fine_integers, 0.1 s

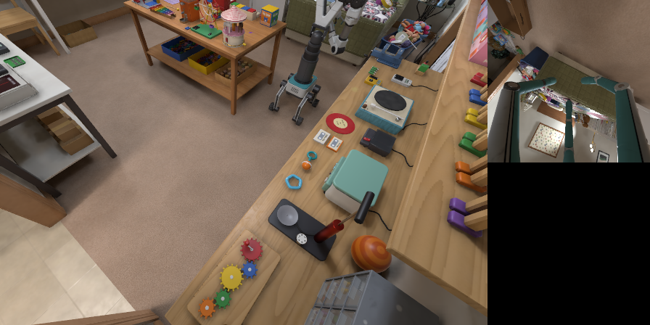R 525 3 782, 77 -6 -63, 8 100 0, 60, tips 0 -36 200, 31 18 199, -31 18 200. Base. Camera -1961 -626 1661, 47 30 -83, 61 -79 6
52544,293,78245,970,22534,-430,5959,0,-3648,19961,3115,1814,19943,-3097,1844,19988,0,0,0

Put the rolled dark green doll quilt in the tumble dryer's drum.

52506,308,78269,963,22526,-446,6012,0,-3623,19963,3126,1804,19942,-3098,1805,19988,5494,-5,2
